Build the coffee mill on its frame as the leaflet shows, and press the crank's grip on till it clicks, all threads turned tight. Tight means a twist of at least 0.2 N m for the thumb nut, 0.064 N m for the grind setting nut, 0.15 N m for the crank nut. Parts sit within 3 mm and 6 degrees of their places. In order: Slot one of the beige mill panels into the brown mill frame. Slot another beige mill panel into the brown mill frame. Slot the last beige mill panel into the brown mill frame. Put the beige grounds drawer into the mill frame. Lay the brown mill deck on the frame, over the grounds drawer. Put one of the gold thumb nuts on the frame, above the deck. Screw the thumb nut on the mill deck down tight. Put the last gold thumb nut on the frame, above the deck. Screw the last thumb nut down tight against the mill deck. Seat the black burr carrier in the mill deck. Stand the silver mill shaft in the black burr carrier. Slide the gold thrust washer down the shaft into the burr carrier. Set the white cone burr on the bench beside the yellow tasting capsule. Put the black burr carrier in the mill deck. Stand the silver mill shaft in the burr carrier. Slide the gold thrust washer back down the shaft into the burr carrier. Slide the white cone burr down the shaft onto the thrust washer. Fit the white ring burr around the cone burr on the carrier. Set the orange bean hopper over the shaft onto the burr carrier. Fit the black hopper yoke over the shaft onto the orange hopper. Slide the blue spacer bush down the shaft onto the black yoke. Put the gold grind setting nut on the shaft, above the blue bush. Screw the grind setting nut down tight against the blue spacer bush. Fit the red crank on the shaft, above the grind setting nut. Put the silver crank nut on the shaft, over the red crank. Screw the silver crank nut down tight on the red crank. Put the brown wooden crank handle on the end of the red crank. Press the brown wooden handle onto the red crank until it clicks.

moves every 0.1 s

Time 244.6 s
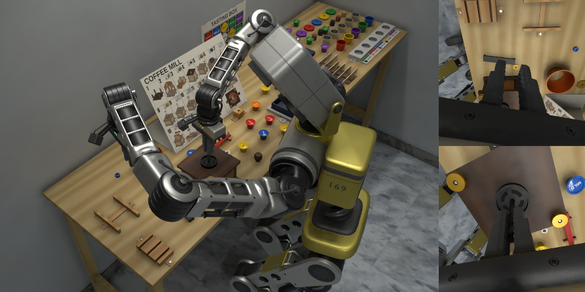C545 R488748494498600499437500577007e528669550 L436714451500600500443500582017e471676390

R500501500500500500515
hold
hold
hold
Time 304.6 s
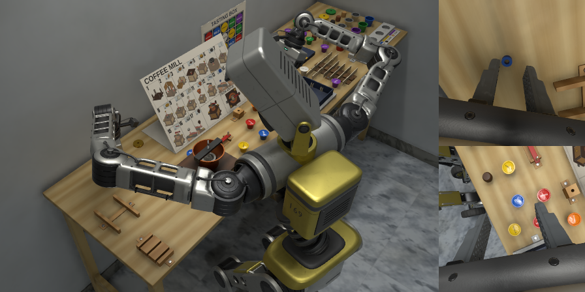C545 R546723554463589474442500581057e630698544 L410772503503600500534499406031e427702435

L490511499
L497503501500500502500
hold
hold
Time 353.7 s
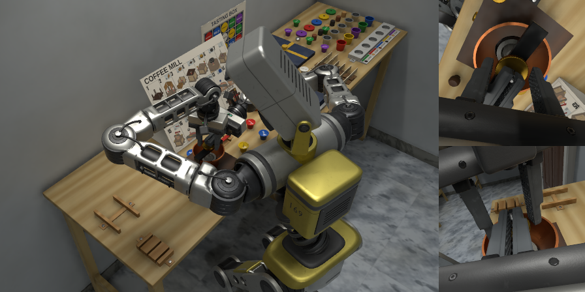C545 R487738493436517425424499565004e591723556 L488743494500600500406500535039e432695449

L500500500500500500461
hold
L500501500500506500500
L500502500500517500500
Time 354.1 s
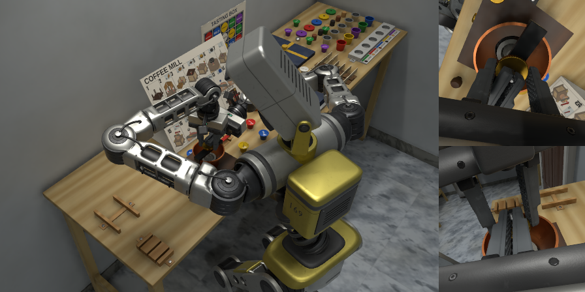C545 R487738493436517425424499565004e591723556 L488743494500600500409500541039e432696449

L500502500500519500500
hold
L500502500500503500500
hold
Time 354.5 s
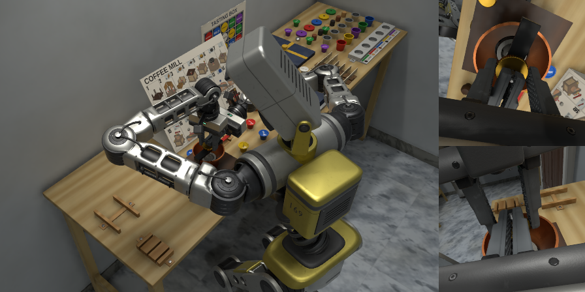C545 R487738493436517425424499565004e591723556 L488743494500600500415500553039e432697449

hold
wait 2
L500502500500512500500
L500502500500521500500e500501500
L500502500500516500500
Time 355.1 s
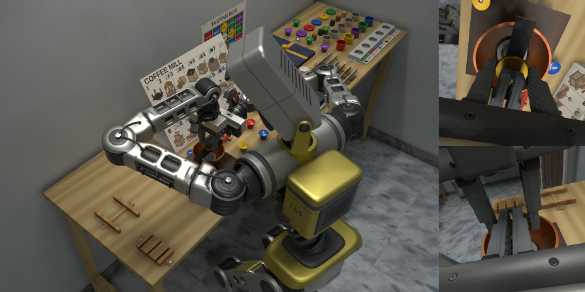C545 R487738493436517425424499565004e591723556 L488743494500600500424500565039e432697449

hold
hold
L500501500
L500500500500501500510
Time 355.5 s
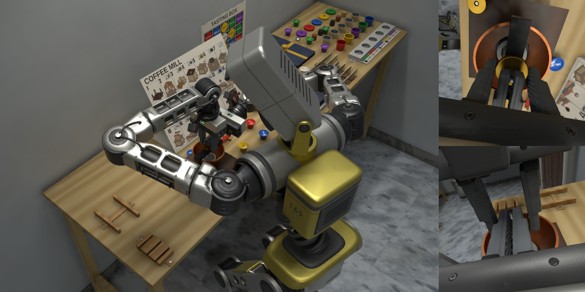C545 R487738493436517425424499565004e591723556 L488743494500600500428500569039e432697449

L500500500500501500508
L500500500500496500500
L500500500500477500500
L500500500500461500500
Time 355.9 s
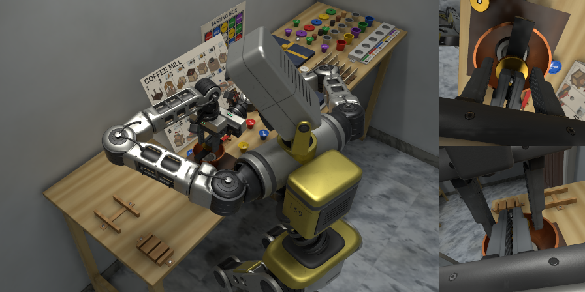C545 R487738493436517425424500565004e591723556 L488743494500600500419500558047e432696449

L500500500500470500500
L500500500500489500460
L500500500500498500460
L500500500500500500490
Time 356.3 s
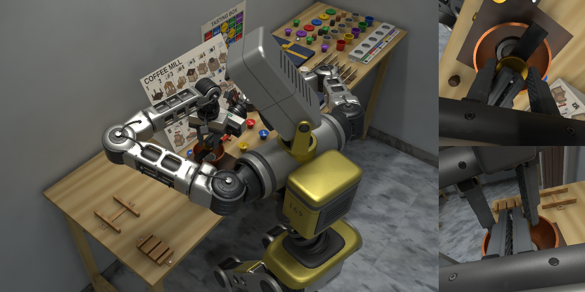C545 R487738493436517425424500565004e591723556 L488743494500600500406500534039e432696449

L500500500500501500490
L500500500500502500490
L500501500500512500500
L500502500500520500500e499501499
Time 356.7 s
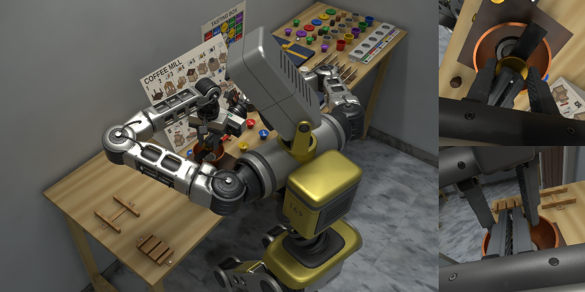C545 R487738493436517425424500565005e591723556 L488743494500600500409500541039e432696449

L500502500500516500500
hold
hold
hold
hold
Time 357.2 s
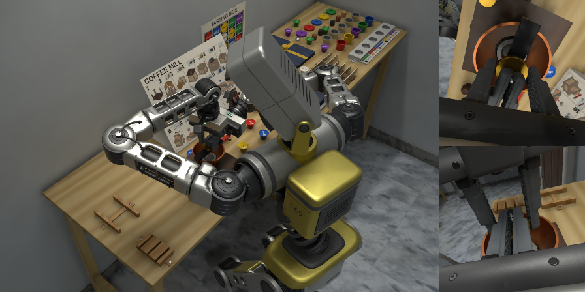C545 R487738493436517425424499565005e591723556 L488743494500600500415500553039e432696449

L500501500500496500500
L500501500500491500500
L500500500500490500500
L500500500500490500500
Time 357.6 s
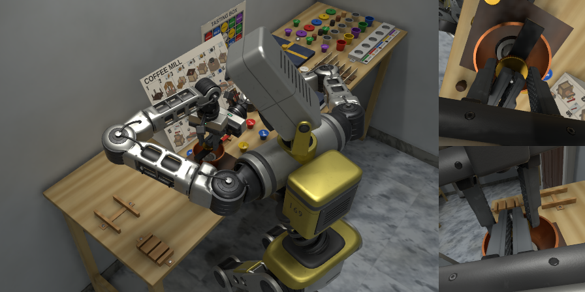C545 R487738493436517425424499565004e591723556 L488743494500600500410500544039e432696449

hold
L500500500500498500510
L500500500500500500509
hold
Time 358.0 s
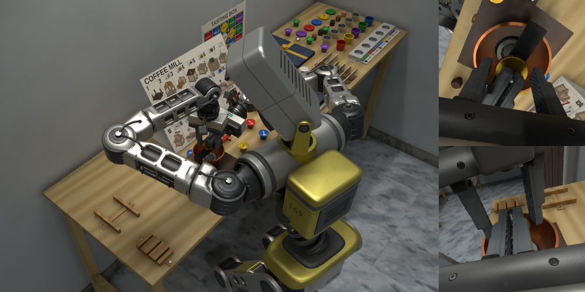C545 R487738493436517425424500565004e591723556 L488743494500600500408500539048e432695449

hold
R500500500500500500511
hold
hold
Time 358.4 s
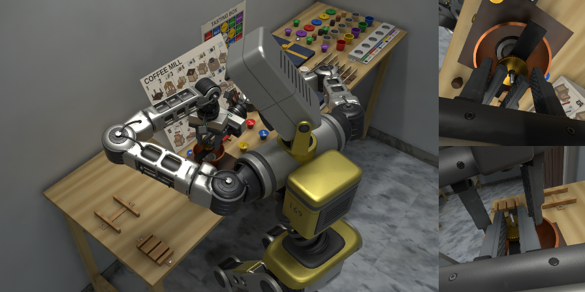C545 R487738493436517425424500565015e591723556 L488743494500600500408500539048e432695449

hold
hold
hold
hold
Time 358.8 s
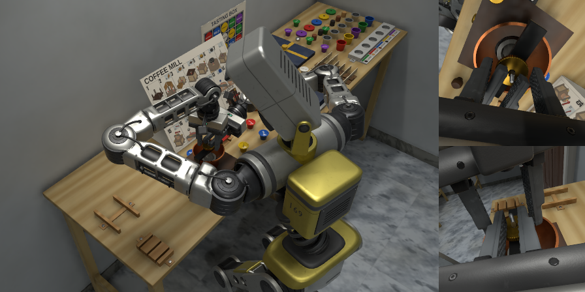C545 R487738493436517425424500565015e591723556 L488743494500600500408500539048e432695449

R506500508 L500490500
R512501516501500499500 L500480500
R518502523502500498500 L500473500500499500500
R519504528505500496500e523482501 L498472499500498500500
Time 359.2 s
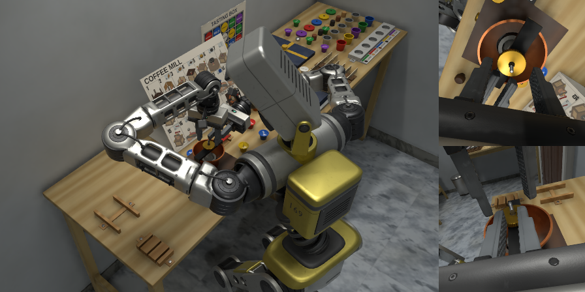C545 R492739499436519425424500565015e597722556 L488735494500600500408500539048e433692449

R514510533513500490500e513467503 L492476496500492500500
R508516536520499484510 L483482492500485500500
R503521537524500479500 L474489487500477500500e492495473
R500523537526501478500 L468494485500471500500e490497465
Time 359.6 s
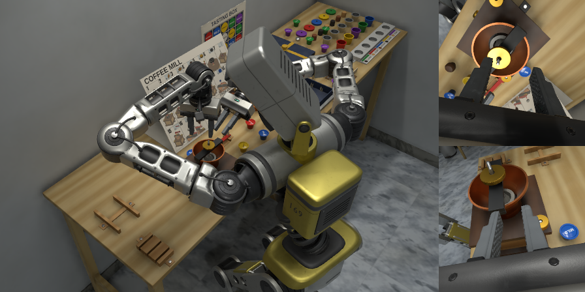C545 R496745514444551434424500564025e598706557 L481727491500600500402500518048e431688441

R498523535527500478500 L466497484500468500500
R498524533527500478500 L467499484500466500500
R498526531527500478500 L469500485500465500500
R499528530527500478500 L471500486500465500500
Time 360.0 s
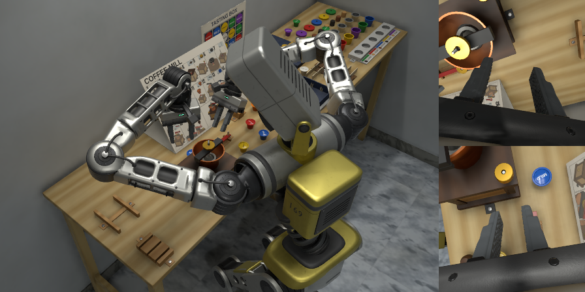C545 R496756529468587462424500565025e583689555 L467726484500600500406500467048e427690426

R500532527526500479500 L472501487500465500500
R501534522524500481500 L472502487500465500500e499503474
R502530514519500485500 L473502487500465500500e500503475
R501522506512500491500 L473501487500466500500e501504477
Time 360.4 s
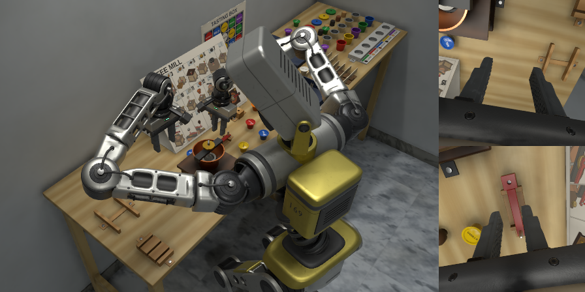C545 R497769539496600495424500565025e563683548 L454727479500600501436500423048e426692415

R501512502506500496500 L473502487500466500500e501506478
L473502487500465500500e502505480
L472503487500465500500
R500501499 L471503487500465500500
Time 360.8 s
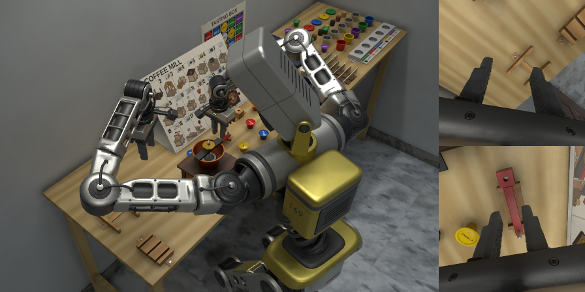C545 R497772539500600500424499565025e560683547 L442728473500600501483501401048e427694405

L470504485499465500500
R500500500 L468505484499466500500
L466507484500467500500
L466509484500469500500
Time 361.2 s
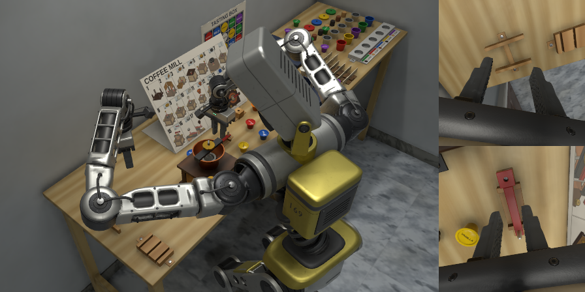C545 R497773539499600500424499565025e560683547 L428730467501600500535500406048e428698398

L473511487500476501500
L482511491500484501500
L491507496500492500500
L497502499
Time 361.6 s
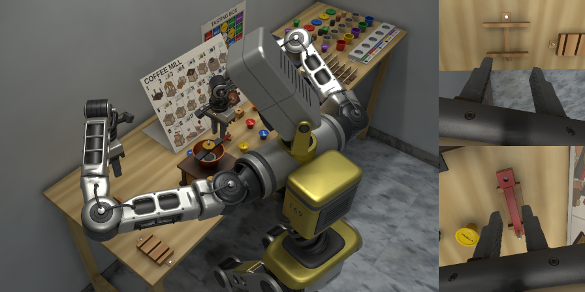C545 R497773539499600500424499565025e560683547 L419734462501600500559500419048e429701394

hold
hold
R500509499500500499500e495501498
R500517499
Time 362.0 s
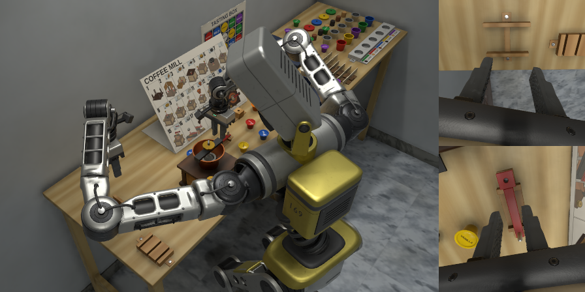C545 R497775539500600500424500565025e559684547 L419734462500600500558500419048e429701394

R500522500
R500523500e496517504
R500518500e499517505
R500512500e501513504
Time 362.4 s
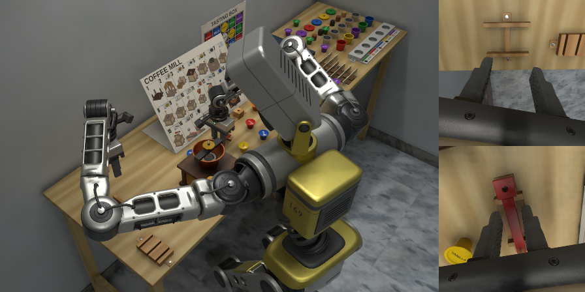C545 R497784539500600500424500565025e557690548 L419734462500600500558500419048e429701394

R500506500
hold
hold
R500500500500500500475
hold
